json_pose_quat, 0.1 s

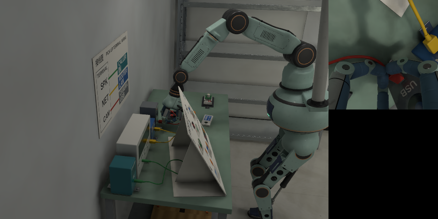R 595 225 32, 23 18 -96, 94 22 26, 0, tips 0 -3 132, 9 7 133, -8 4 131. Base. Camera 375 1609 797, 15 -89 -44, -99 -17 1
{"arm": {"position": [0.595, 0.225, 0.032], "rotation": [0.035, 0.608, 0.780, 0.140], "gripper": 0.000, "thumb": [0.000, -0.003, 0.132], "index": [0.009, 0.007, 0.133], "middle": [-0.008, 0.004, 0.131]}, "base": [0.000, 0.000, 0.000]}

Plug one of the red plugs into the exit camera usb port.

{"arm": {"position": [0.601, 0.225, 0.032], "rotation": [0.036, 0.608, 0.780, 0.141], "thumb": [0.000, 0.008, 0.123], "index": [-0.006, -0.003, 0.120], "middle": [0.005, -0.003, 0.120]}}
